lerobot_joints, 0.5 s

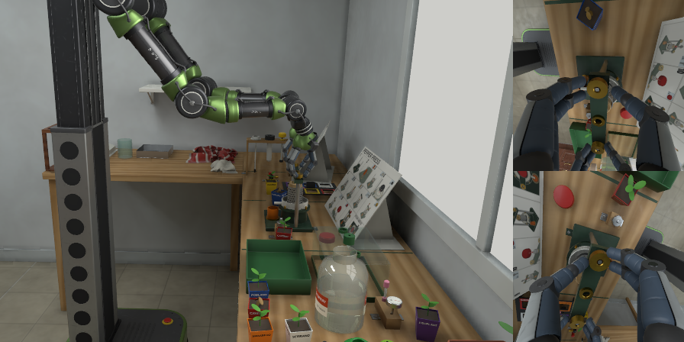R joints -12 30 63 6 -61 167, 672 -85 1020, -13 -6 -99, -91 -40 14, 27, tips 0 -23 144, 12 20 146, -12 22 146. L joints -15 31 62 -6 -61 -168, 670 68 1020, -14 1 -99, 99 -8 -14, 36, tips 0 27 146, 12 -26 146, -12 -25 146. Torso joints 836. Base. Camera 490 -1621 1451, 2 96 -27, 100 -1 3
{"right_j1.pos": -12.4, "right_j2.pos": 30.3, "right_j3.pos": 62.7, "right_j4.pos": 6.3, "right_j5.pos": -61.5, "right_j6.pos": 167.1, "right_grip.pos": 21, "right_thumb_x.pos": 0.0, "right_thumb_y.pos": -23.0, "right_thumb_z.pos": 144.3, "right_index_x.pos": 11.5, "right_index_y.pos": 20.0, "right_index_z.pos": 145.9, "right_middle_x.pos": -11.5, "right_middle_y.pos": 22.1, "right_middle_z.pos": 146.3, "left_j1.pos": -15.1, "left_j2.pos": 30.8, "left_j3.pos": 61.9, "left_j4.pos": -5.9, "left_j5.pos": -61.2, "left_j6.pos": -168.3, "left_grip.pos": 28, "left_thumb_x.pos": 0.0, "left_thumb_y.pos": 27.4, "left_thumb_z.pos": 145.5, "left_index_x.pos": 11.5, "left_index_y.pos": -26.0, "left_index_z.pos": 146.3, "left_middle_x.pos": -11.5, "left_middle_y.pos": -25.2, "left_middle_z.pos": 146.3, "t1.pos": 835.6, "forward.pos": 0.0, "left.pos": 0.0, "turn_left.pos": 0.0}

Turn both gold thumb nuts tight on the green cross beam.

{"right_j1.pos": -10.1, "right_j2.pos": 34.1, "right_j3.pos": 56.9, "right_j4.pos": 28.5, "right_j5.pos": -77.0, "right_j6.pos": 114.0, "right_grip.pos": 29, "right_thumb_x.pos": 0.0, "right_thumb_y.pos": -27.0, "right_thumb_z.pos": 145.3, "right_index_x.pos": 11.5, "right_index_y.pos": 26.7, "right_index_z.pos": 146.9, "right_middle_x.pos": -11.5, "right_middle_y.pos": 26.3, "right_middle_z.pos": 146.3, "left_j1.pos": -16.7, "left_j2.pos": 32.2, "left_j3.pos": 60.3, "left_j4.pos": -21.4, "left_j5.pos": -68.4, "left_j6.pos": -135.7, "left_grip.pos": 30, "left_thumb_x.pos": 0.0, "left_thumb_y.pos": 27.4, "left_thumb_z.pos": 145.8, "left_index_x.pos": 11.5, "left_index_y.pos": -26.8, "left_index_z.pos": 146.2, "left_middle_x.pos": -11.5, "left_middle_y.pos": -26.0, "left_middle_z.pos": 146.6, "t1.pos": 835.9, "forward.pos": 0.1, "left.pos": 0.0, "turn_left.pos": 0.0}
